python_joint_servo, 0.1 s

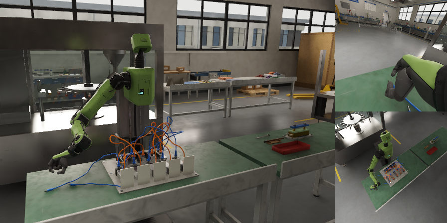R joints -3 46 90 -100 137, 357 -585 962, 25 -33 -91, -68 -73 8, 9, tips 18 30 107, 18 64 108, 6 43 74, -10 40 66. Torso joints 857. Base. Camera 1769 -614 1629, -87 42 -24, 43 90 1
arm.servo_j([-0.053, 0.798, 1.567, -1.741, 2.396])
arm.gripper.move(0.009)
arm.move_thumb(0.018, 0.030, 0.107)
arm.move_index(0.018, 0.064, 0.108)
arm.move_middle(0.006, 0.043, 0.074)
arm.move_ring(-0.010, 0.040, 0.066)
torso.move(0.857)
base.move(0.000, 0.000, 0.000)

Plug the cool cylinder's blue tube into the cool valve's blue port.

arm.servo_j([0.000, 0.758, 1.441, -1.757, 2.478])
arm.move_thumb(0.018, 0.030, 0.106)
arm.move_index(0.018, 0.064, 0.107)
arm.move_middle(0.006, 0.044, 0.074)
